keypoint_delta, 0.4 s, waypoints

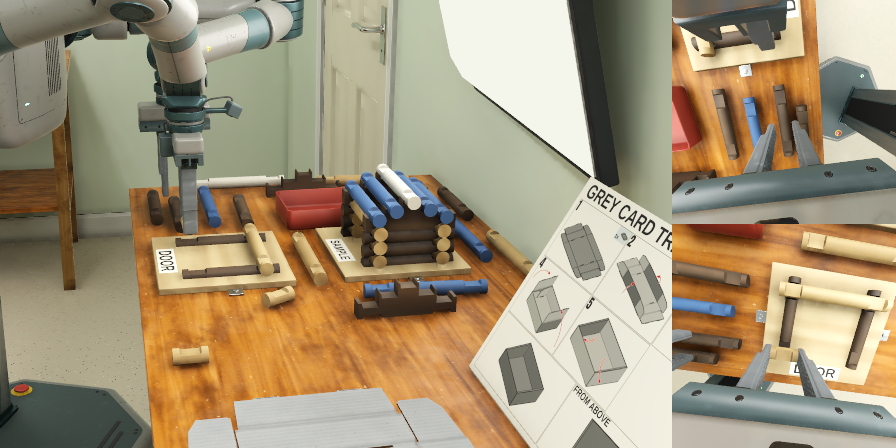R -246 566 1617, 0 100 0, 23 0 -97, 47. L -293 557 1781, 0 100 0, -97 0 -24, 31. Base. Camera 620, 1 33 94, 100 -2 0

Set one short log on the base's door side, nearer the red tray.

R501521500503501490498501510 L500523501 B500500500
